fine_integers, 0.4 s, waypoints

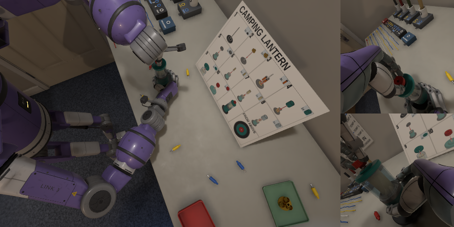R 521 -6 52, -1 95 -33, 100 1 0, 49, tips 16 14 124, 24 78 126, 6 78 125, -10 43 56. L 522 1 162, 1 1 -100, -14 -99 -1, 18, tips 14 -30 124, 24 -62 125, 7 -64 125, -10 -43 56. Base. Camera 457 -393 681, 5 32 -94, 93 -37 -8
52129,-552,5250,-14433,-14545,-10292,4937,1593,1380,12427,2449,7830,12560,617,7804,12548,-1002,4288,5557,52163,96,16217,-31264,2196,-175,1834,1442,-2953,12414,2406,-6222,12505,651,-6351,12475,-992,-4283,5570,0,0,0

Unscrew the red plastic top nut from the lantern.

52072,-563,5020,-14464,-14536,-10237,3449,1672,4074,11841,2249,6405,12336,575,6400,12216,-998,4216,5636,52111,101,16233,-31134,-3439,-21,2015,1435,-2796,12418,2407,-6408,12515,657,-6488,12493,-989,-4214,5637,-1,2,0
